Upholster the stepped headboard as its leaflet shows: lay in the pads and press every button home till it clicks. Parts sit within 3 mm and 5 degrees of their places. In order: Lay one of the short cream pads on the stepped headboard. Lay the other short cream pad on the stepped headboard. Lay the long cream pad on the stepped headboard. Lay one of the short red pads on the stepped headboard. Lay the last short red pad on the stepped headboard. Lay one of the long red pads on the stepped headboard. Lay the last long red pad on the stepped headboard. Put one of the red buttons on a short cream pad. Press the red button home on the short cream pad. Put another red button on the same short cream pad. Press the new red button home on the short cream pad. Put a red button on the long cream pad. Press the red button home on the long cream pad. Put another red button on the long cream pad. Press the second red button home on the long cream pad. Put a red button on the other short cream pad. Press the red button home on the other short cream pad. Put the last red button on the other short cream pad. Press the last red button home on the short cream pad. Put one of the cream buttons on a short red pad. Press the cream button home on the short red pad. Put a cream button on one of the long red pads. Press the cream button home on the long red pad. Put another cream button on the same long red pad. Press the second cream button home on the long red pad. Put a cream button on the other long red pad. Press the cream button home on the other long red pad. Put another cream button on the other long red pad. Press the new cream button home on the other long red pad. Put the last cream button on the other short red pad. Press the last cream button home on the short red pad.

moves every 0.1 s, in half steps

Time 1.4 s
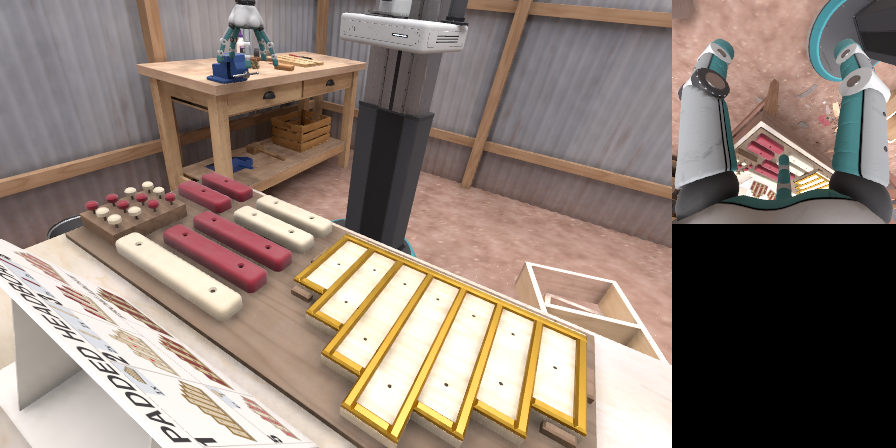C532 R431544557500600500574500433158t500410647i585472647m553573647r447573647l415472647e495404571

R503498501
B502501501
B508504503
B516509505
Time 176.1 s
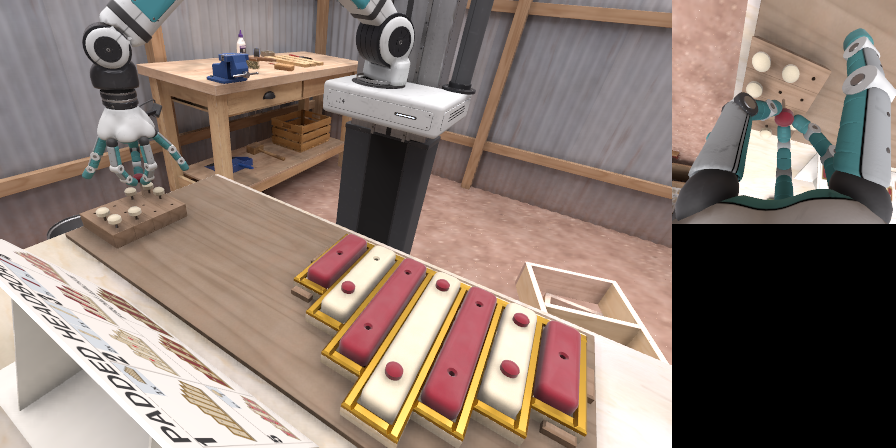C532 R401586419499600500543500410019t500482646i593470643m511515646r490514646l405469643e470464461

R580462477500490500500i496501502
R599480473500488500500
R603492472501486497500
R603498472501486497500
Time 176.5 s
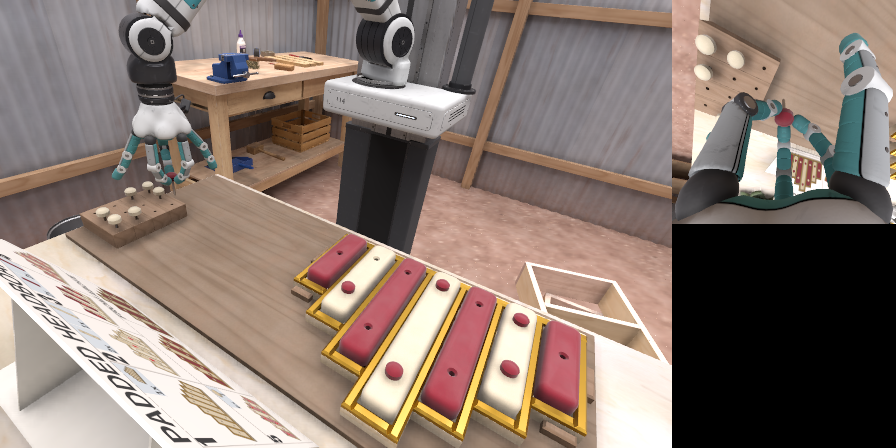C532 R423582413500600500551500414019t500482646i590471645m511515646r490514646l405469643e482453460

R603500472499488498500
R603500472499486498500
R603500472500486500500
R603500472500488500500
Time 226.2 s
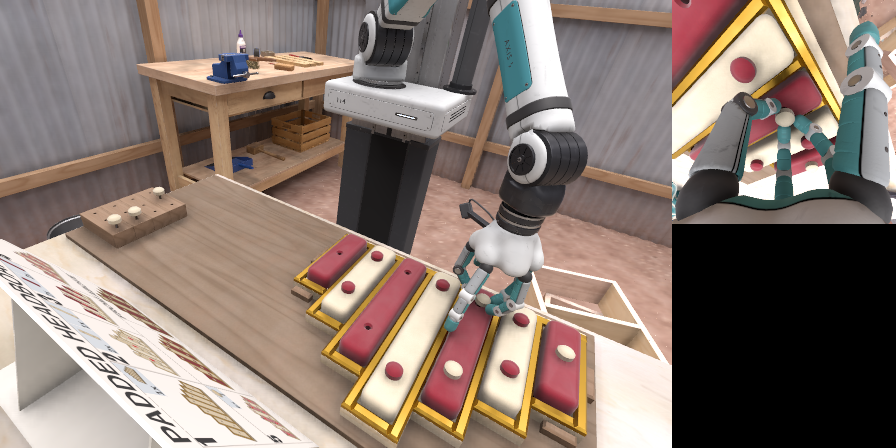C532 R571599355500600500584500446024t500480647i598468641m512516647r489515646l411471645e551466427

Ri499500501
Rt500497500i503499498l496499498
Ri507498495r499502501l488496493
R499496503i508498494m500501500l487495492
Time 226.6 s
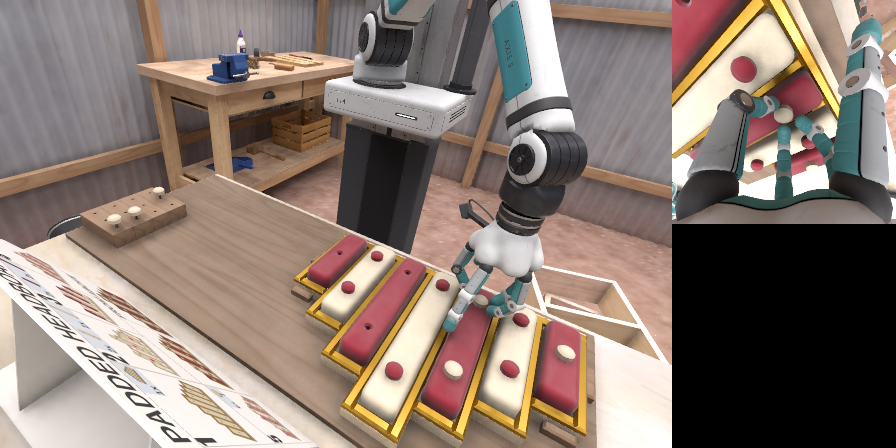C532 R571599355500600500584500446029t500477647i602467639m514518647r487518646l404469641e551466427

R498488504i511497491l487495492
R495480508t500502500i510497491m499499500r500499500l486495489
R497480507t500505500m497496500r503496500
R499484503t500505500
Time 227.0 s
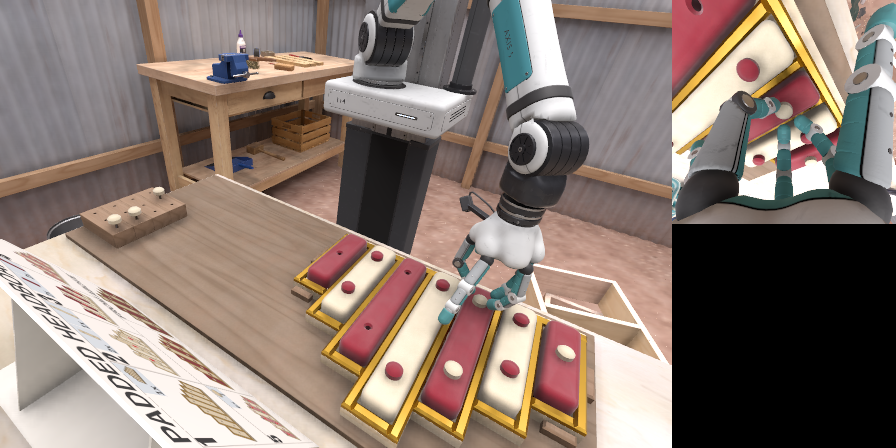C532 R570596356500600500584500446024t500480647i609465633m512517647r488516647l389464630e550464428

Rt500505500m497496500r503496500
R498498501t500505500m497496500r503496500
R498502501t500503498i503499497m498497498r502497498l500500501
R498504501t500501500i504498496m499499500r501499500l499500500
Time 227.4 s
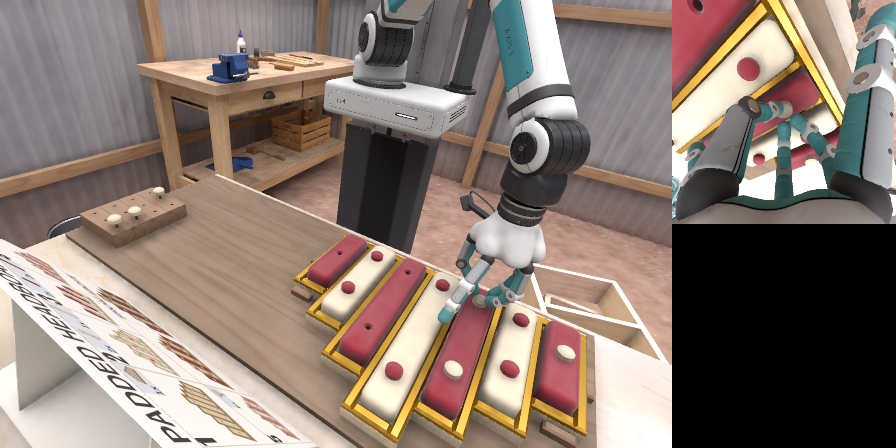C532 R570596356500600500584500446014t500485646i609465633m509512646r492512646l387463629e550464428

R499506503t500501499m499499499r501499499
R499510503t500505498i502499498m497497498r502497498l503501503
R499512503t500500501i503499497m500499500r500500501l501500500
R499510503t500500501m500499500r500499500
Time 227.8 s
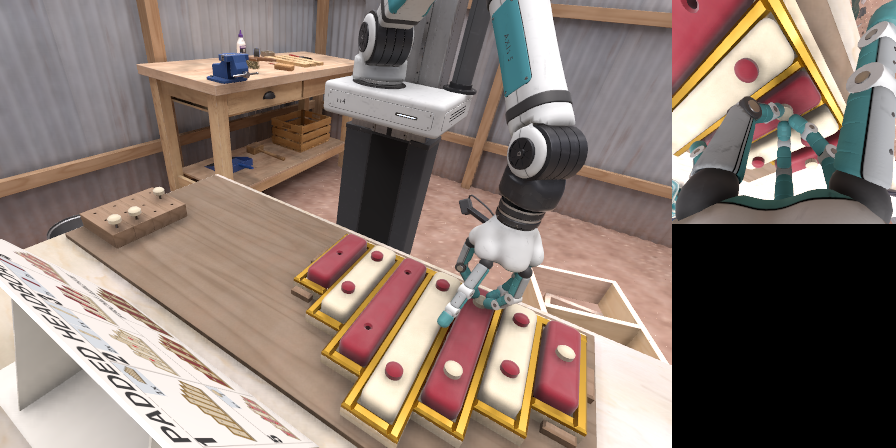C532 R570598356500600500584500446012t500487646i609464632m508512646r492511646l389464631e550465428

R499514503t500502499i501500499m498497499r502497499l501500501
R499516503t500503498i499501501l501500501
Ri498501501m498498499r501498499l502501501
Ri499500501l502501502
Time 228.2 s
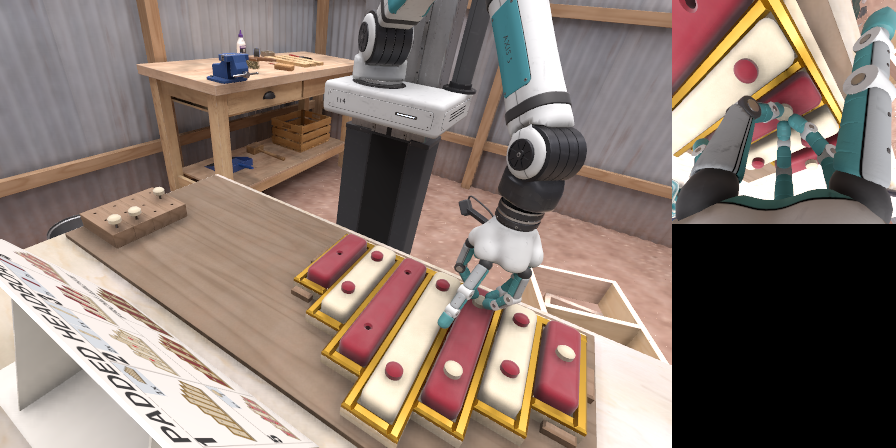C532 R570598356500600499584500446011t500486645i606466636m508511645r492511645l393465634e550465427

hold
Ri501500499l504501503
R498510504l502500501
R496492505
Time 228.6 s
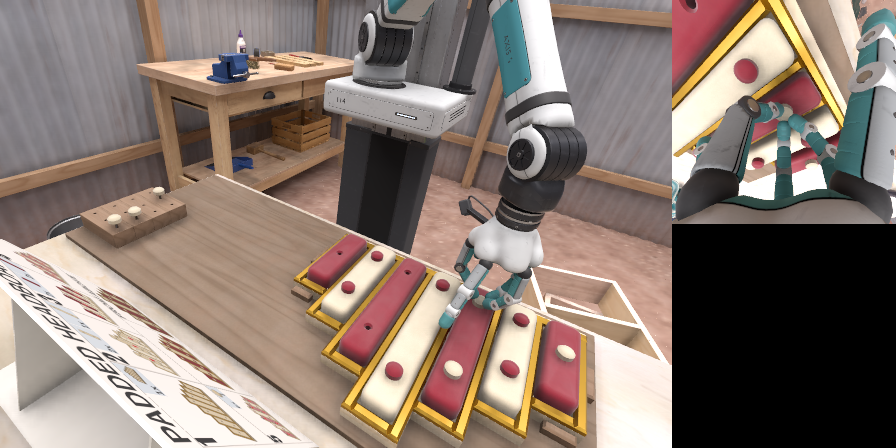C532 R570598356500600500584500446011t500486645i606466635m508511646r492511645l395466636e550465427

R487472509t500502499i499500500l501500500
R456462521t500500499i500500501m500499499r501499499l500500501
R423462535t500495502i503499497m503503501r498503501l496499498
R406476543t500491502i506498495m505507501r495507501l494498495
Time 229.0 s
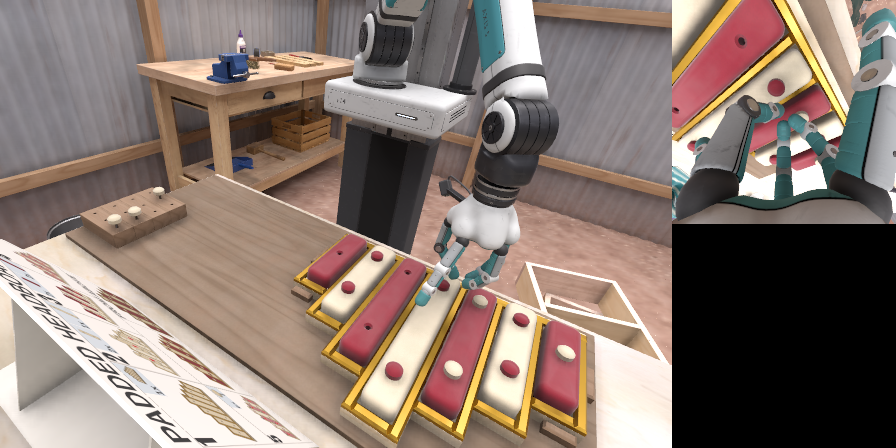C532 R558591361500600499584499446013t500485645i607465634m509511645r492511645l392465634e545458432

R402490543t500491502i506498495m505507502r495508502l495499495
R400496545r496506501l496499496
R400498545i503499498m502503501l498500498
R401498546
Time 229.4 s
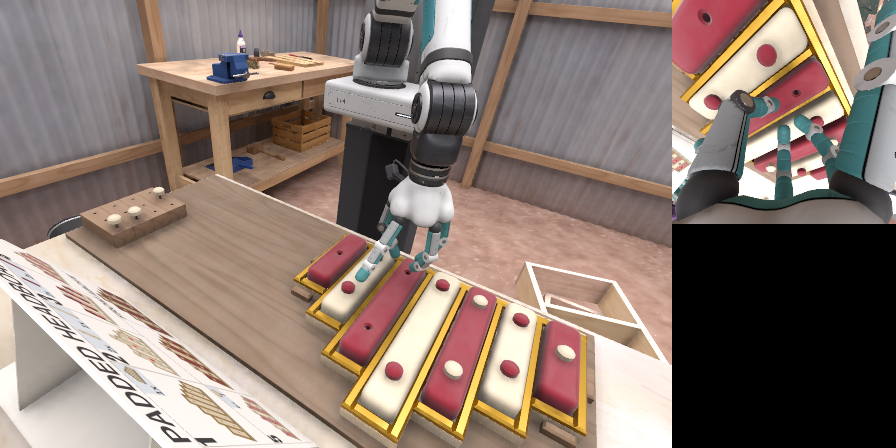C532 R536591371501600500584499446028t500478647i613463629m513517647r487518647l393465635e535451437

R401500546
R400500545
R400498545
R400498545i502499498l495498496
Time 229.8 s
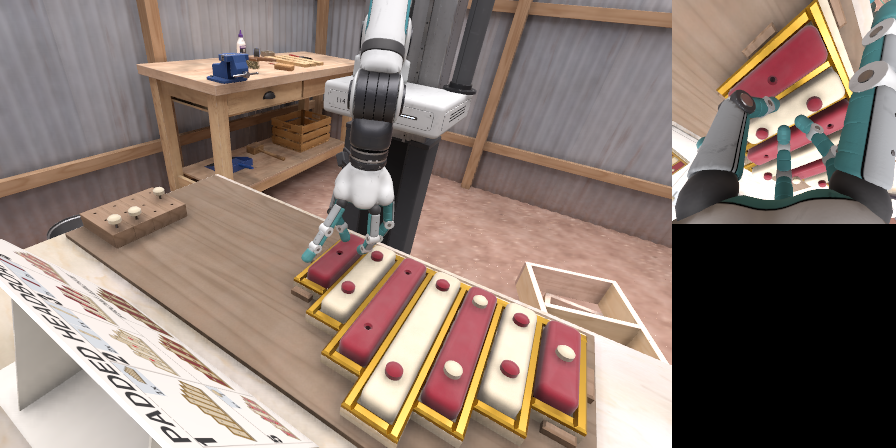C532 R517591379501600499584499446029t500478647i611464631m513518647r487518647l395466636e524448442

R401500546
R401500546
R400498545i500500499l496499497
R400498545l496499496
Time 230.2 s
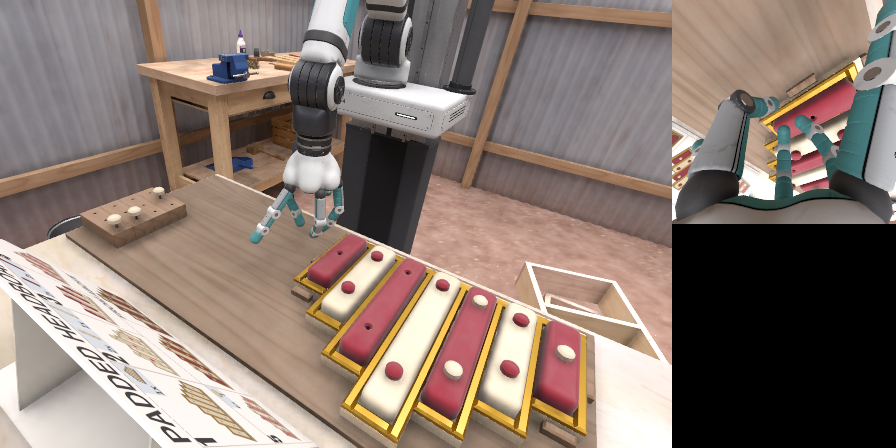C532 R492590390501600499584499446029t500478647i612463630m513518647r487518647l390464632e514446447

R400500545
R400500545
R400498545i500500501
R400498545
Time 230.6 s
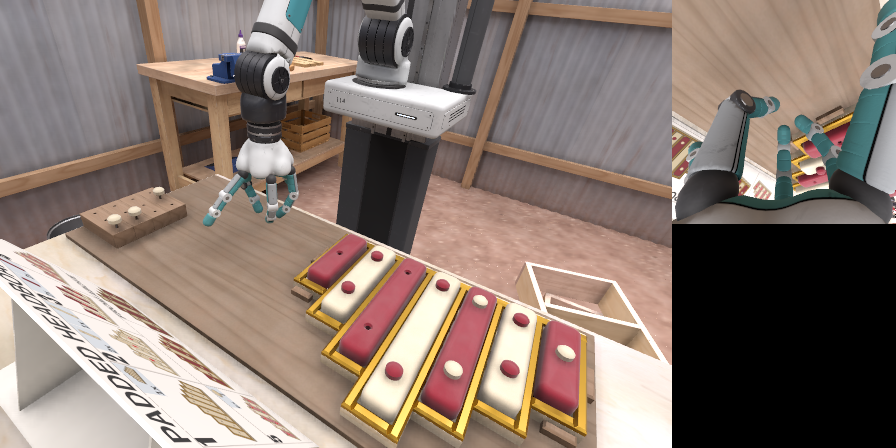C532 R470590400501600499584499446029t500478647i613463629m513518647r487518647l388464629e503446451

R400500545i500500501
R400500545
R402500543
R403500545i501500499
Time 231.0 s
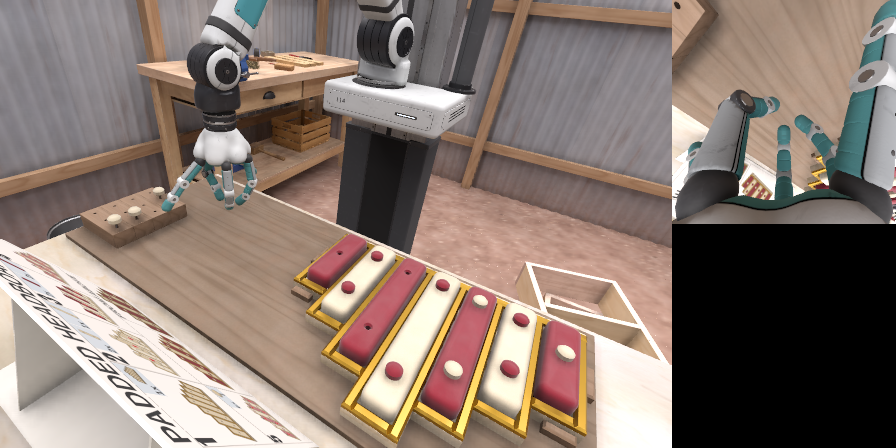C532 R448591410501600500584499446029t500478647i611464631m513518647r487518647l388464629e493448456

R401500546
R400498545
R400500545i502499498
R400500545
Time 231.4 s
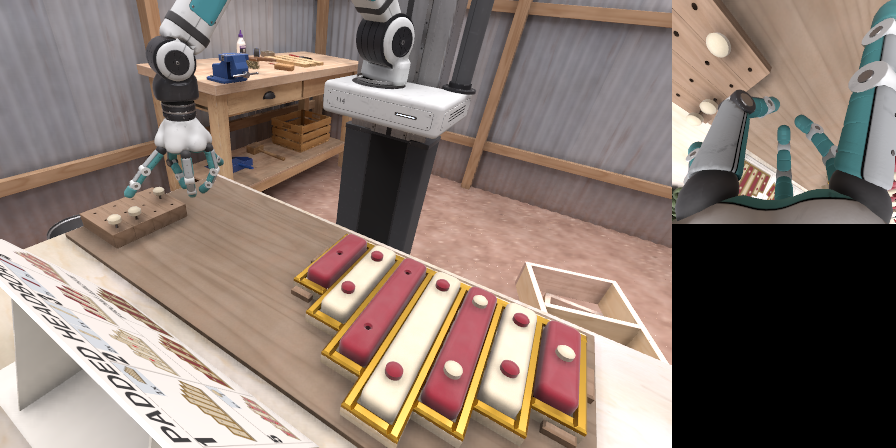C532 R426591419501600500584499446029t500478647i612464630m513518647r487518647l388464629e482453460

R402500543
R410502541i501500499
R423506535
R445508525
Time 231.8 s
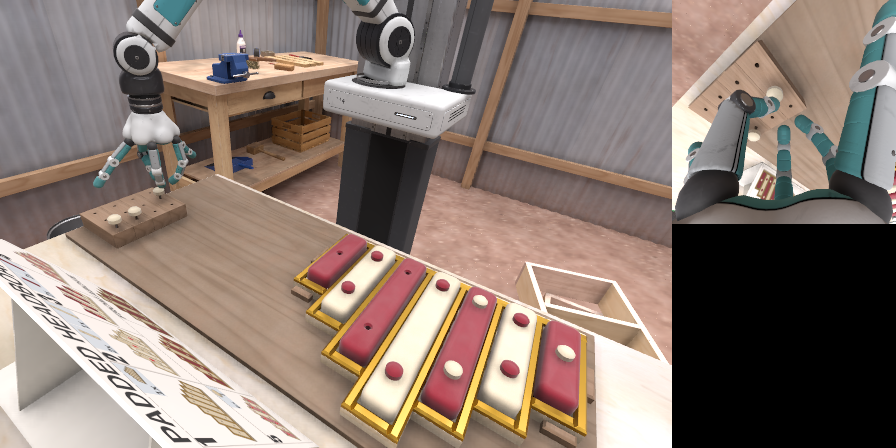C532 R407591427501600500584499446029t500478647i612464630m513518647r487518647l388464629e473459464

R467510516
R485506507
R495502503i502499498
hold
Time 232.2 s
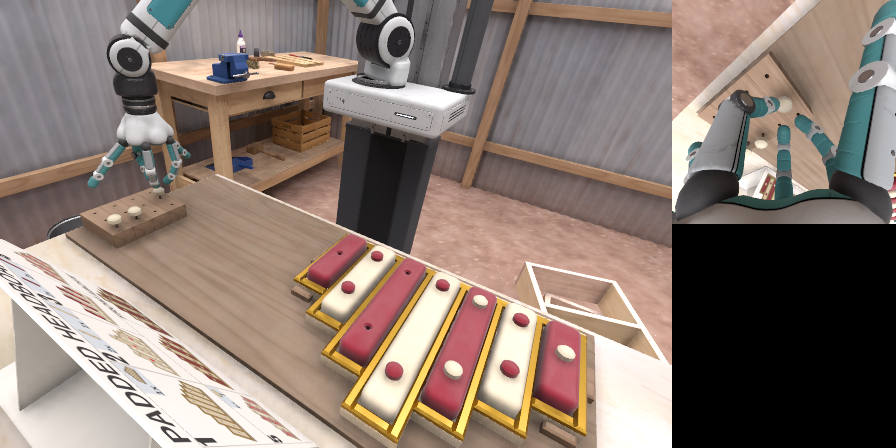C532 R404593429500600500584500446029t500478647i612464630m513518647r487518647l388464629e470461465

hold
R498514501
R498528501
R498530501
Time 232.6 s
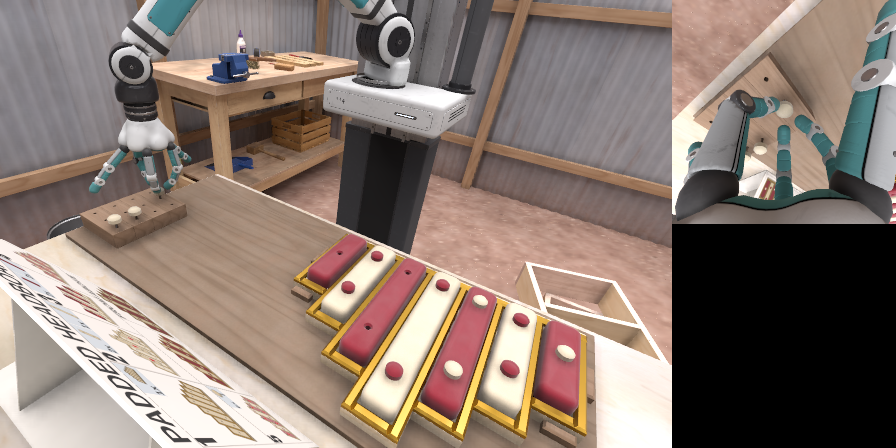C532 R404597429500600500584500446029t500478647i613463629m513518647r487518647l388464629e469463464

R501526502
R501518502
R499512503
hold
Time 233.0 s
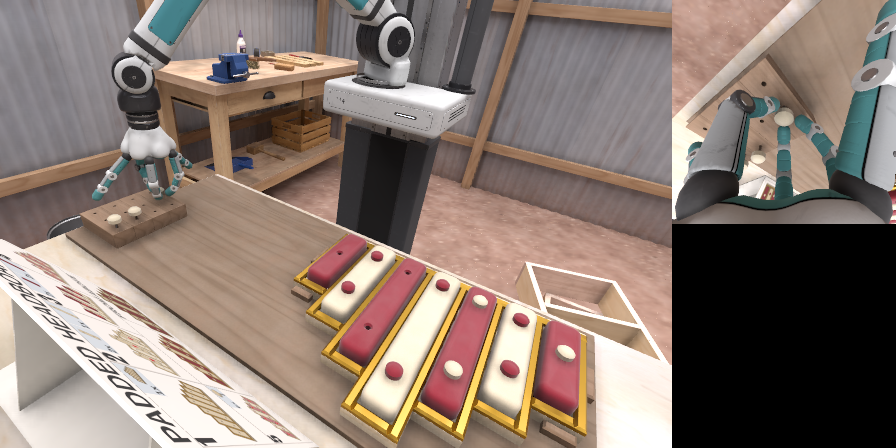C532 R404600429500600500584500446029t500478647i613463629m513518647r487518647l388464629e467466463

hold
Rt500502500m498498500r501499500
Rt500505500m497496500r503496500
Rt500503499i499500501m498497499r502497499l501500501
Rt500501500i500501500r501499500l499500500
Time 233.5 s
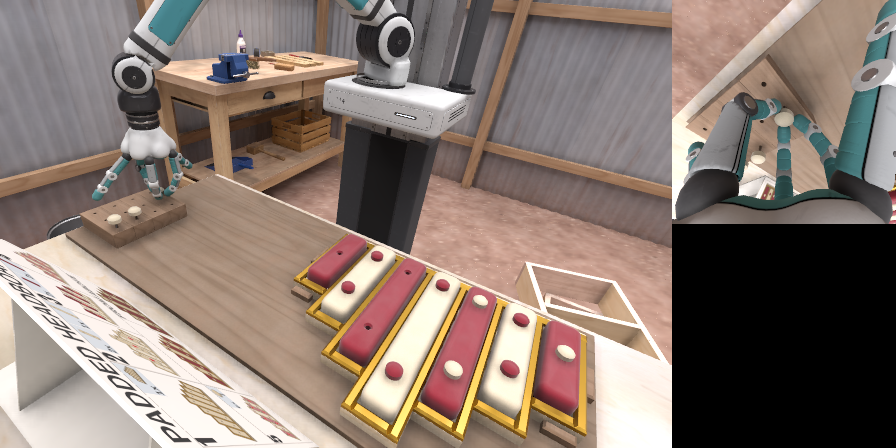C532 R404600429500600500584500446023t500481647i613463629m511516647r488516647l388464629e467466463

Rm499499499
Rt500504498i499500500m497497498r502497498l501500501
Rt500508496i498500502m496494497r504494497l504501504
Rt500506497i496501504m497496498r503496498l507502506
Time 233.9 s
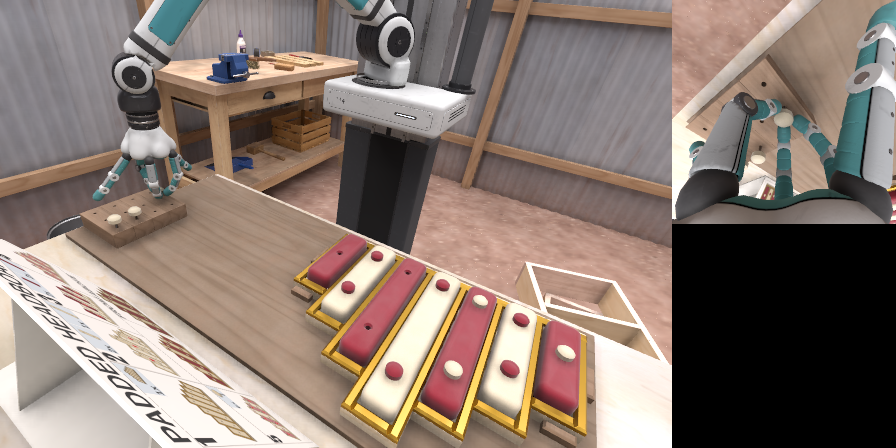C532 R404600429500600500584500446021t500482646i609465633m510515646r489515646l389464631e467466463

Rt500506497i495502504m497495498l508502506
Ri494502505r503496498l506502505
Ri496501503l506502505
Rt500507497i498501501m497495497l506502504
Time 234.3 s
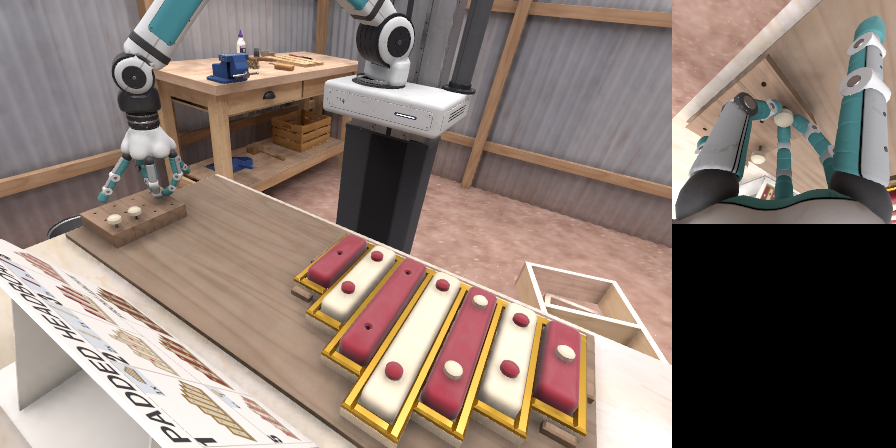C532 R404600429500600500584500446020t500482646i602467639m510515646r489515646l396466637e467466463

Rl505502503
R498496501i498501501m497494497r503495497
R498478501i495501503l505502503
R500456500i494502504r504495497l506502503
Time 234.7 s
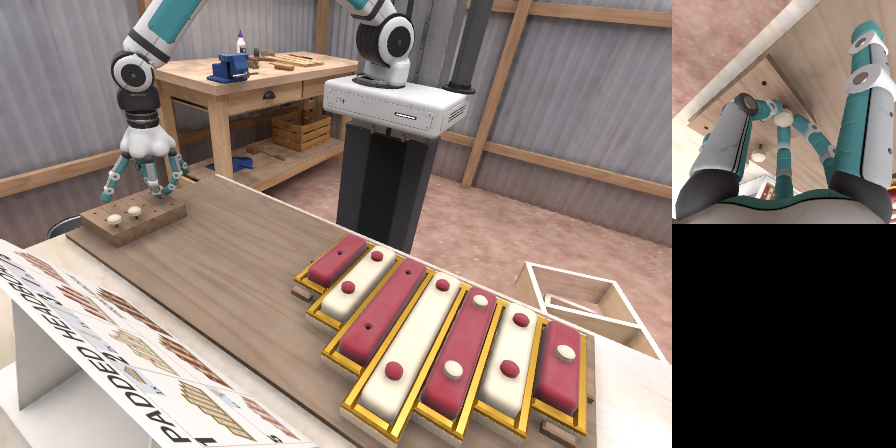C532 R404598429500600500584500446020t500482646i599468640m511514646r489514646l402468641e468464463

R503440498t500508496m496494497l506502503
R512434492l504501502
R537444472r503494497l504501502
R566462451
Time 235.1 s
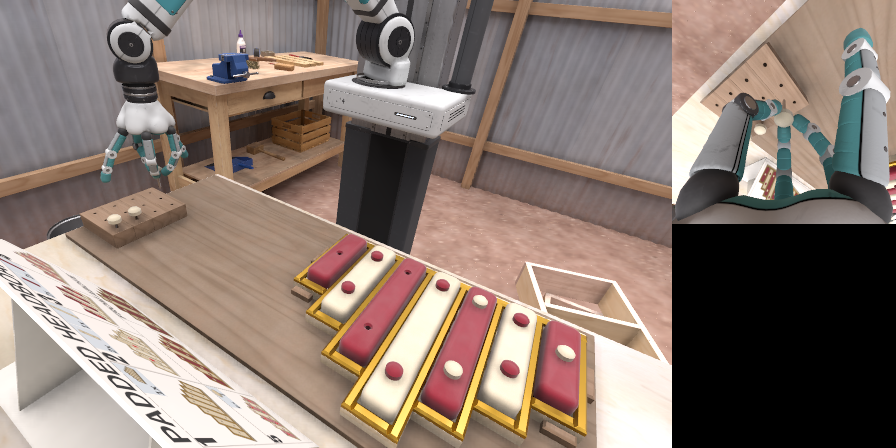C532 R408585426500600500584500446020t500482646i594470644m511514646r489515646l409470644e475456465

R580482440
R585494436r504494497
R585498436t500509495m496493496
R584498435
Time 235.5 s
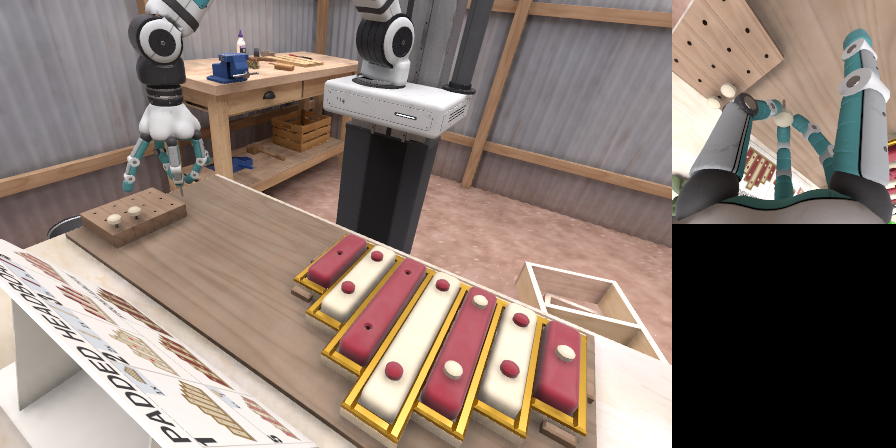C532 R427582411499600500584500446020t500482646i594470644m510514646r489514646l411471645e485451459

R585500436
R585500436
R585500436
R585500436
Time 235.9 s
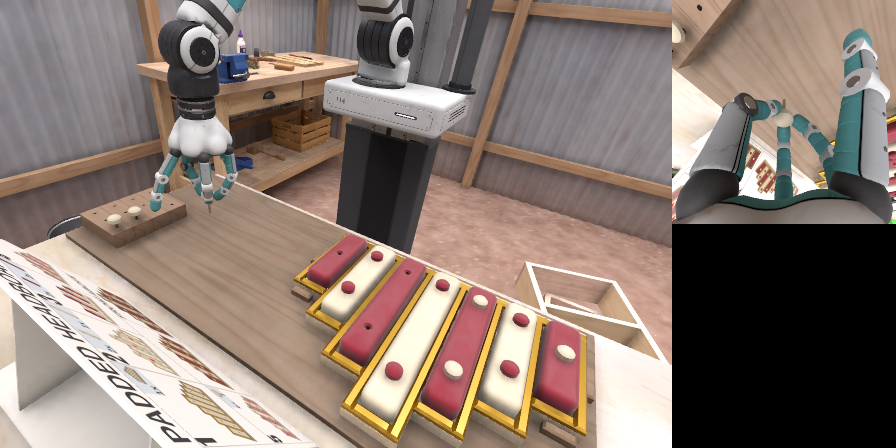C532 R447583396500600500584500446019t500482646i594470644m510514646r489514646l411471645e494450453

R585498436
R585498436
R583500437
R583500437
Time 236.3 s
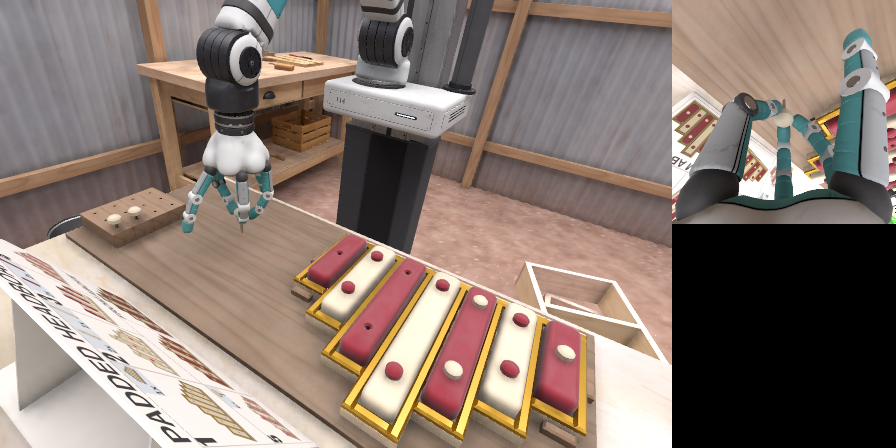C532 R466583382500600500584500446019t500482646i594470644m510514646r489514646l411471645e502450446

R585498436
R586498438
R585498436t500508496r505493496
R585498436
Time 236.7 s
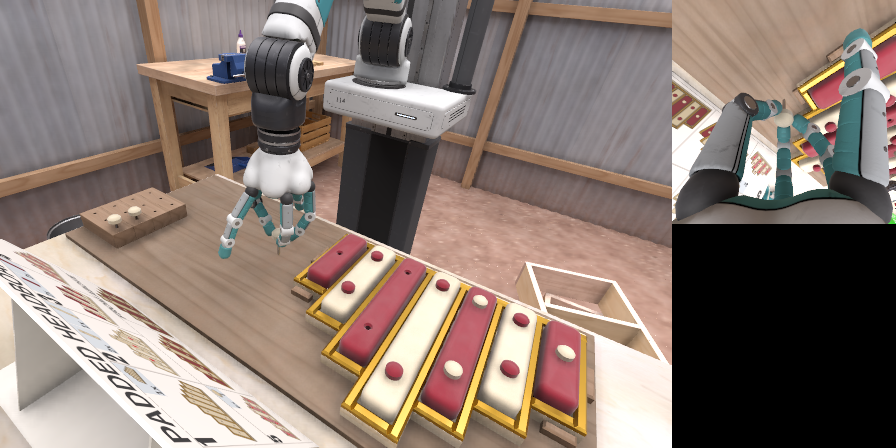C532 R485583367500600500584500446019t500482646i594470644m510514646r489514646l411471645e511453439

R585498436
R585498436
R586498438
R584498439
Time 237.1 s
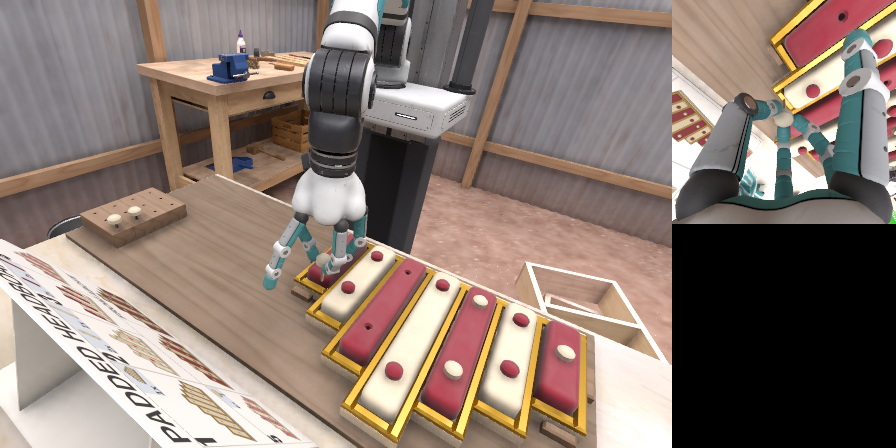C532 R502583354500600500584500446019t500482646i594470644m510514646r489514646l411471645e519458432

R576500444
R564504452
R547508465
R529510482
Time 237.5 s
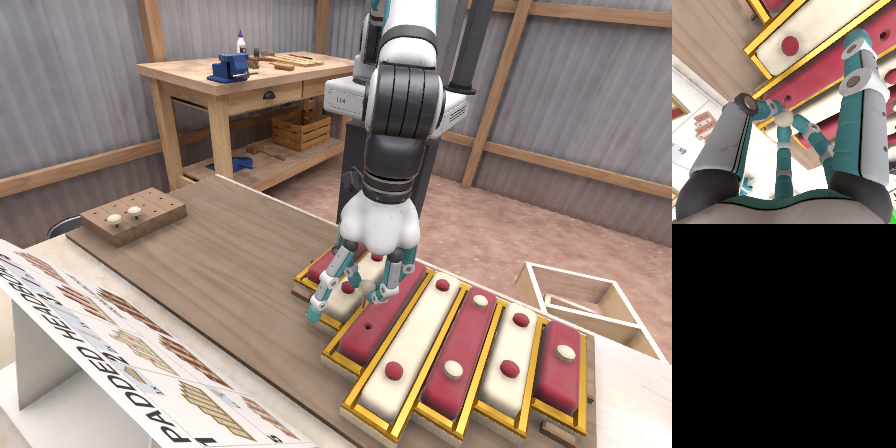C532 R518584342500600500584500446019t500482646i594470644m510514646r489514646l411471645e526464426

R512504492
hold
hold
hold
hold
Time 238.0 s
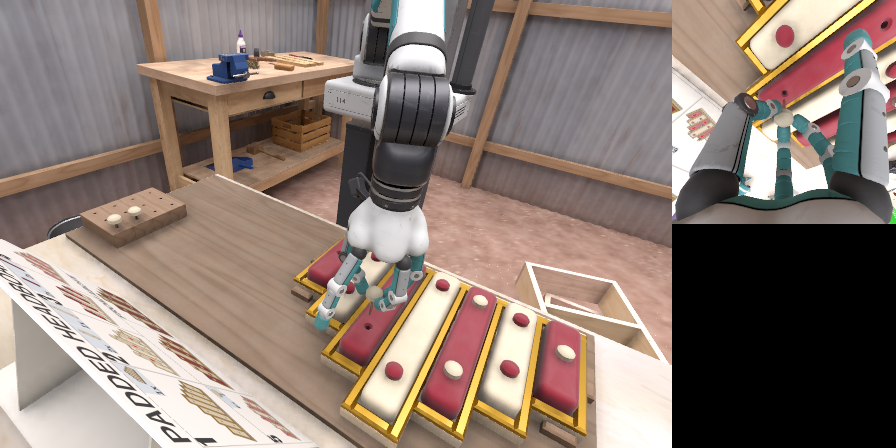C532 R521585340500600500584500446019t500482646i594470644m510514646r489514646l411471645e526465425

R501510502
R502522499
R500528500
R499528503500498500500
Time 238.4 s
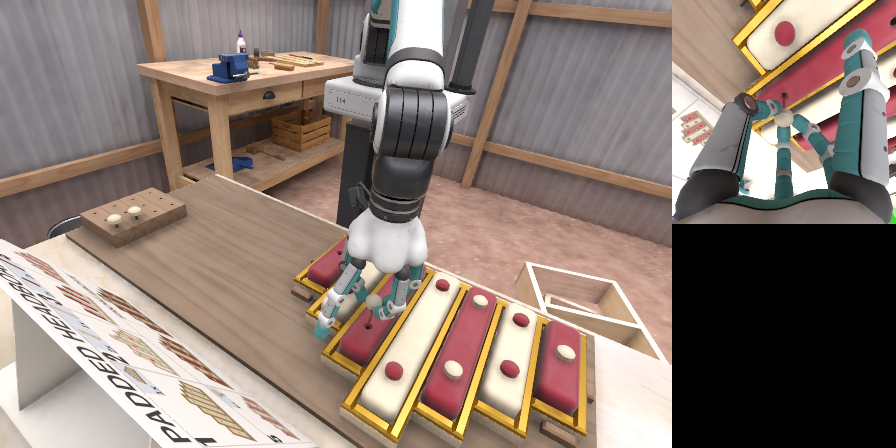C532 R521589339500600500584500446019t500482646i594470644m510514646r489514646l411471645e526468423

R499526503
R499524503
R499522503
R499520503
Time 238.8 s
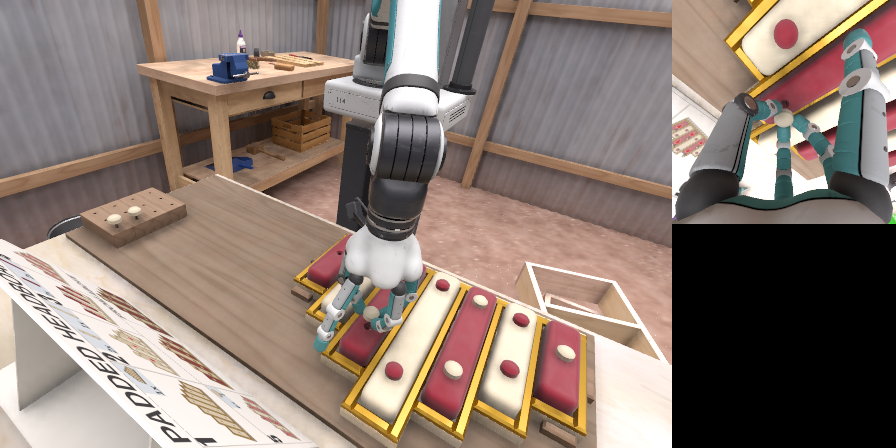C532 R521595339500600500585500447019t500482646i594470644m510514646r489514646l411471645e526471421

R499518503m497493497
R499514503
R499510503
R499506503t500506497m497495497r503495497
